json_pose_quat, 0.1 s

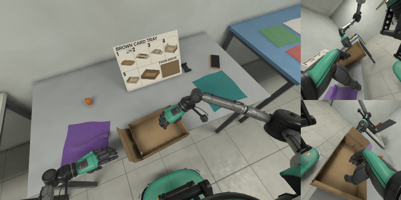R 428 -55 891, 0 9 -100, -8 99 9, 46, tips 15 16 124, 21 77 125, 4 77 125, -12 78 122, -27 80 109. L 367 300 877, 6 -53 -85, -10 84 -53, 96, tips 15 12 123, 21 -104 125, 4 -106 126, -12 -107 122, -28 -102 103. Base. Camera 201 111 1601, 49 -15 -86, -34 -94 -4
{"right": {"position": [0.428, -0.055, 0.891], "rotation": [0.000, 0.041, -0.998, -0.045], "gripper": 0.046, "thumb": [0.015, 0.016, 0.124], "index": [0.021, 0.077, 0.125], "middle": [0.004, 0.077, 0.125], "ring": [-0.012, 0.078, 0.122], "little": [-0.027, 0.080, 0.109]}, "left": {"position": [0.367, 0.300, 0.877], "rotation": [0.015, -0.058, 0.959, -0.278], "gripper": 0.096, "thumb": [0.015, 0.012, 0.123], "index": [0.021, -0.104, 0.125], "middle": [0.004, -0.106, 0.126], "ring": [-0.012, -0.107, 0.122], "little": [-0.028, -0.102, 0.103]}, "base": [0.000, 0.000, 0.000]}

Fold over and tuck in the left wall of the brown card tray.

{"right": {"position": [0.429, -0.081, 0.890], "rotation": [0.001, 0.041, -0.999, -0.023], "gripper": 0.049, "thumb": [0.015, 0.015, 0.124], "index": [0.021, 0.079, 0.125], "middle": [0.004, 0.079, 0.125], "ring": [-0.012, 0.079, 0.122]}, "left": {"position": [0.367, 0.300, 0.876], "index": [0.021, -0.105, 0.125], "little": [-0.028, -0.104, 0.102]}}
